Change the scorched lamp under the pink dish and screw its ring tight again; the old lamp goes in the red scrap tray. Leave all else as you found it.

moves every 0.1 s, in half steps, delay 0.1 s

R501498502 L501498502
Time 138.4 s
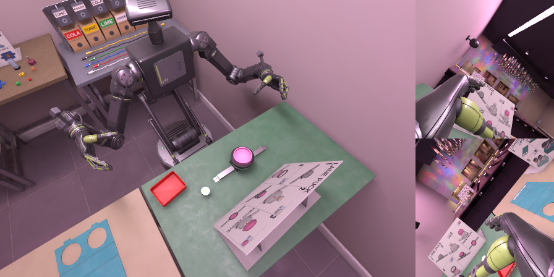C557 R407650337599511495493515401096t515488623i521606624m504606625r487607622l472604602e367713391 L556658407450500413420539546096t515512623i521394624m504394625r487393622l472396602e530720508

R501494502 L501494502
R499482503e500484500 L499482503e500484500
R499466503e501468502 L499468503e498468501
R499452503e500456500 L499454503e500456500
R501446502e496450495 L501448502e504454499
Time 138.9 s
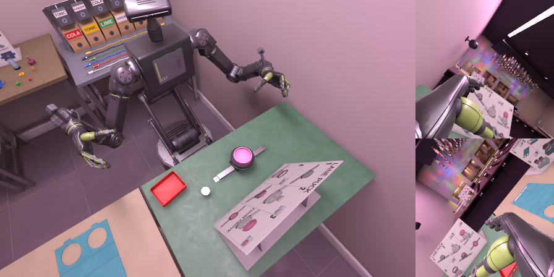C557 R407645337599510495493515401096t515488623i521606624m504606625r487607622l472604602e367710391 L556653407450500413420539546096t515512623i521394624m504394625r487393622l472396602e530716508

R501446502e496452495 L501448502e506454498
R501454502e499458498 L499454503e502458499
R499460503e501462502 L499458503e498460501
R500458504e501460502 L499458503e498460501
R500456504e501460502 L501458502e498460501
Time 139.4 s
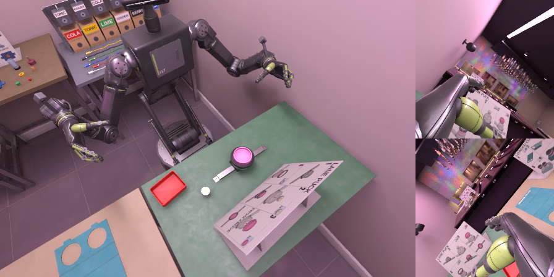C557 R407632337599511495493515401096t515488623i521606624m504606625r487607622l472604602e366697390 L556640407450500413420539546096t515512623i521394624m504394625r487393622l472396602e531704508

R499456503e500458500 L499456503e500458500
R499458503e500460500 L500456504e500460500
R499464503e504466505 L500464504e496464501
R500478504e505478509 L499480503e493474503
hold
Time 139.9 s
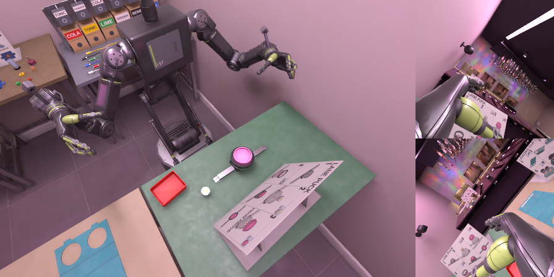C557 R407622337599511495493515401096t515488623i521606624m504606625r487607622l472604602e366686390 L556631407450500413420539546096t515512623i521394624m504394625r487393622l472396602e531693508

hold
hold
hold
hold
B503498502
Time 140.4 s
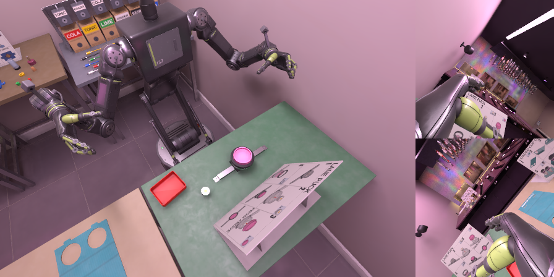C557 R407622337599511495493515401096t515488623i521606624m504606625r487607622l472604602e367685391 L556630407450500413420539546096t515512623i521394624m504394625r487393622l472396602e530692508

B510494507
B521487515
L502500493 B533481523
B543475529
B549472533
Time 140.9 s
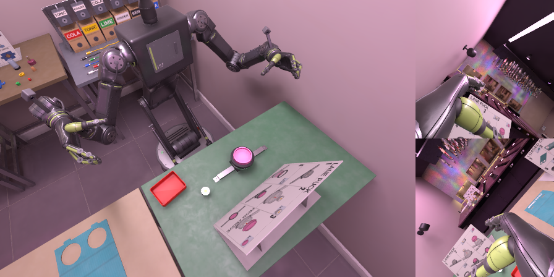C557 R416621326599510500498515401096t515488623i521606624m504606625r487607622l472604602e372685379 L561630403455500411418540541096t515512623i521394624m504394625r487393622l472396602e530692502

B553470536
B554469537
B552470536
B548473533
B541476528
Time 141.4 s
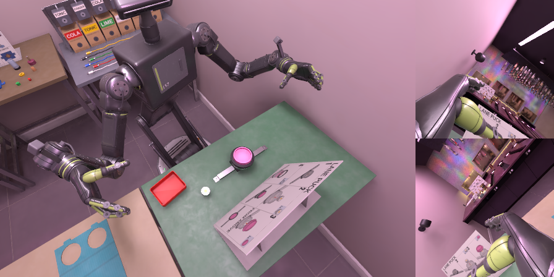C557 R443622291599511513512516402096t515488623i521606624m504606625r487607622l472604602e391685340 L576630387467500405413539530096t515512623i521394624m504394625r487393622l472396602e532692484

B532481522
B522487515
B511493508
R497494510
hold
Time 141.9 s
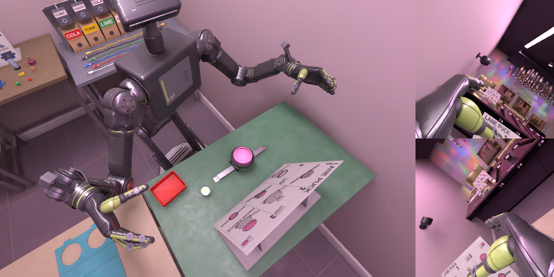C557 R457622277598511519518516403096t515488623i521606624m504606625r487607622l472604602e404685319 L584630381473500404411539525096t515512623i521394624m504394625r487393622l472396602e533692474

hold
hold
hold
hold
hold
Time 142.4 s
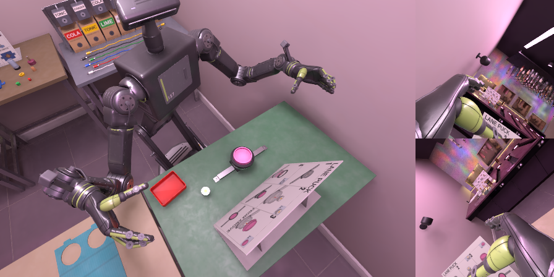C557 R457622277598511519518515403096t515488623i521606624m504606625r487607622l472604602e404685320 L583630382473500404411539525096t515512623i521394624m504394625r487393622l472396602e534692473

hold
hold
hold
R501498502
R503496503500498500500
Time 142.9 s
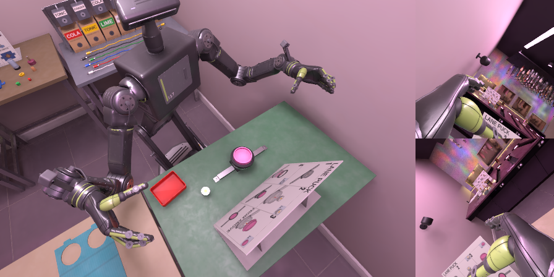C557 R457622278598511519518515403096t515488623i521606624m504606625r487607622l472604602e404685320 L583630382473500404411539524096t515512623i521394624m504394625r487393622l472396602e533692473

R509492507501496497500
R518488512502494495500
R524484517504492494500e500496496
R529482519504488494500e495492493
R535480523505486492500e500492494
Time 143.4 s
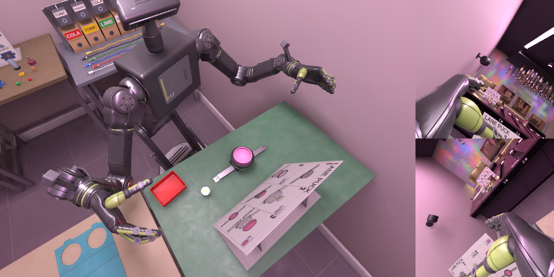C557 R461619280597507525523517404096t515488623i521606624m504606625r487607622l472604602e405685319 L583630382473500404411539525096t515512623i521394624m504394625r487393622l472396602e534692473

R541478527507484491500e503492492
R545476534509482490500e505490490
R549474539513480489500e504488488
R553474542515476490500e504486488
R554474545520474490500e506484487
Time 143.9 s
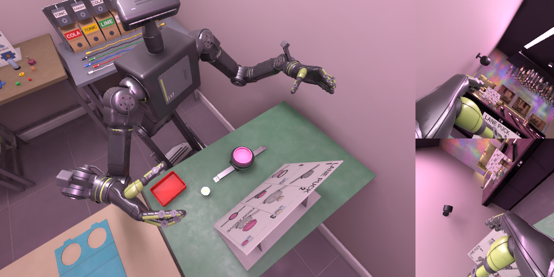C557 R472614288592497539539521410096t515488623i521606624m504606625r487607622l472604602e405682316 L583630382473500404411539524096t515512623i521394624m504394625r487393622l472396602e534692473

R556476551522474489500e506486489
R558478555527472492500e504486488
R557480557529470493500e505482485
R555484558535470495500e503482486
R555486560540468497500e503480486
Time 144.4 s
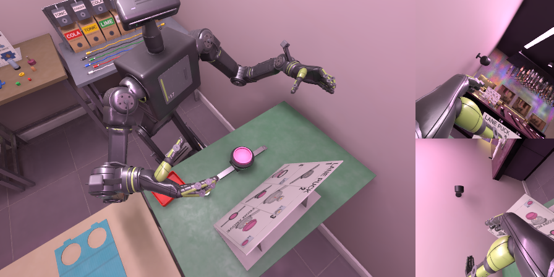C557 R490607303576476560565537434096t515488623i521606624m504606625r487607622l472604602e407678313 L583630382473500404411539524096t515512623i521394624m504394625r487393622l472396602e533692473

R555490558543468500500e503478486
R552496557547470505500e503478486
R551502553553472509500e503480486
R551508549556472512500e501478485
R553516542560474517500e501476485
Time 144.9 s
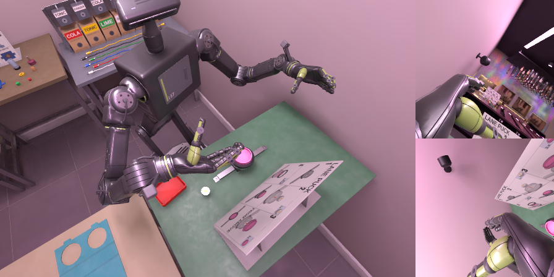C557 R503605317561452563576558472096t515488623i521606624m504606625r487607622l472604602e408672309 L583630382473500404411539524096t515512623i521394624m504394625r487393622l472396602e533692474

R552526535564478522500e499476487
R551536527566482526500e498476488
R550544519570486531500e497474486
R551554510576488535500e497474486
R550558502583492536500e502476489
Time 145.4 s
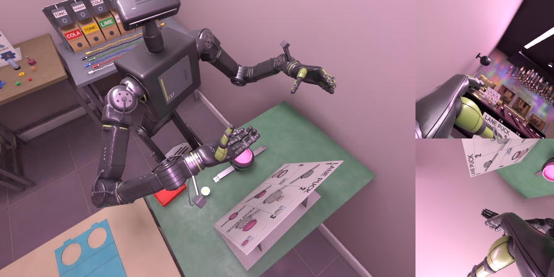C557 R519614324564431533560572534096t515488623i521606624m504606625r487607622l472604602e407666305 L583630382473500404411539524096t515512623i521394624m504394625r487393622l472396602e533692474

R552560497594496538500e509480490
R557554497608498540500e522482491
R559544498618500538500e535484491
R558534505621500535500
R555530515622498532500
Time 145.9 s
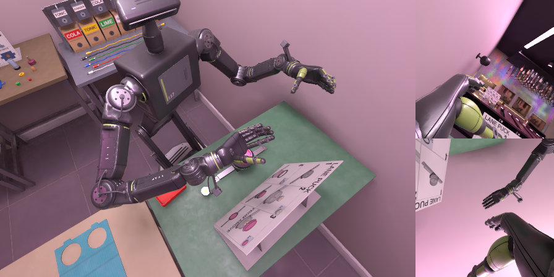C557 R536629321585454473540523589096t515488623i521606624m504606625r487607622l472604602e412661302 L583630382473500404411539524096t515512623i521394624m504394625r487393622l472396602e533692474

R551526527619498529500
R549528537614500529500e560486500
R543528545610500530500e562478500
R537530552606502530500e561478502
R531538559602504531500e562480506
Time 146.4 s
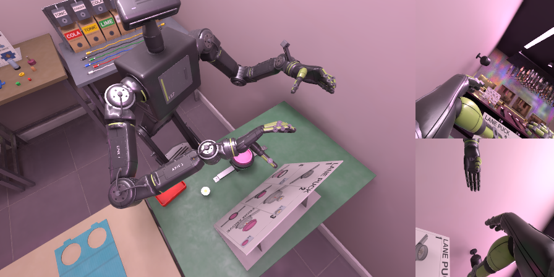C557 R550641328589522459545440566096t515488623i521606624m504606625r487607622l472604602e427657302 L583630382473500404411539524096t515512623i521394624m504394625r487393622l472396602e533692474

R524538562596508531500e560476507
R516544563588514534500e559474509
R509546561582518535500e558470512
R501548558575522533500e554466511
R492550552567526534500e550468513
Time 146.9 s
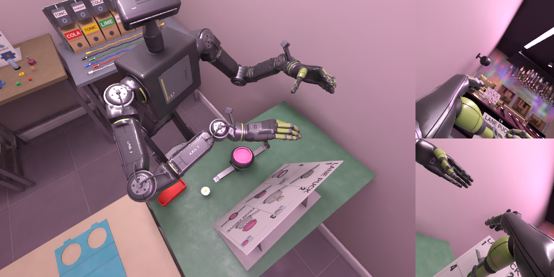C557 R556655346571570491570429497096t515488623i521606624m504606625r487607622l472604602e443651304 L584630382473500404411539524096t515512623i521394624m504394625r487393622l472396602e533692474

R486550546560530533500e549466515
R479548540551534532500e544466515
R473544534544536530500e544470519
R470542527536538527500e539468517
R466540517527540526500e537466518
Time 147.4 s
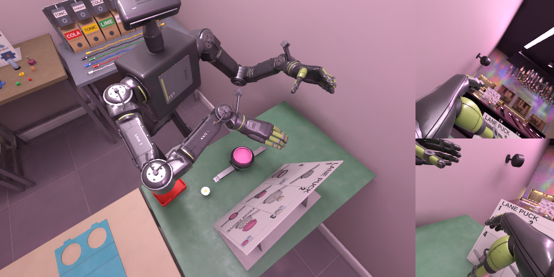C557 R550670359549586513576465445096t515488623i521606624m504606625r487607622l472604602e456643308 L584630382473500404411539524096t515512623i521394624m504394625r487393622l472396602e533692474

R464534512521540522500e536468520
R462530506516538519500e531470520
R460524501511538517500e530470521
R462518496505536513500e527470520
R463516493502534510500e525474520
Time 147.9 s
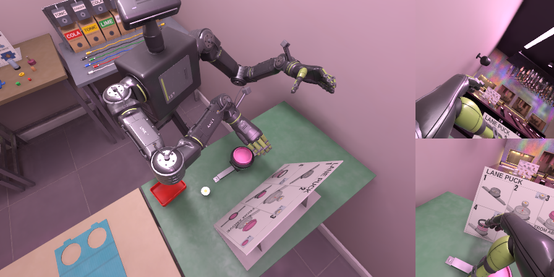C557 R540679361538592513554489417096t515488623i521606624m504606625r487607622l472604602e464634313 L584630382473500404411539524096t515512623i521394624m504394625r487393622l472396602e533692474

R465510492499532509500e522482517
R469506491498528507500e517480515
R470506490496524506500e517482515
R474500489495522504500e513484512 Le501500497
R477500490494518502500e511488511
